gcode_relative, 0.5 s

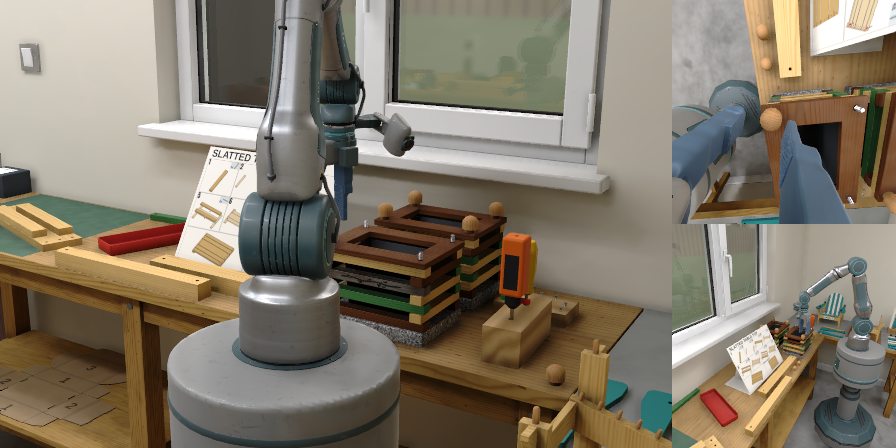R 453 17 223, 0 -1 -100, 74 -68 0, 48. Base. Camera -1130 -325 647, 94 21 -27, 22 -98 0

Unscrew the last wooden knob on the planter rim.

G91 G1 X-1.5 Y0.9 Z-28.4 A0.0 B0.0 C0.0 S45.3
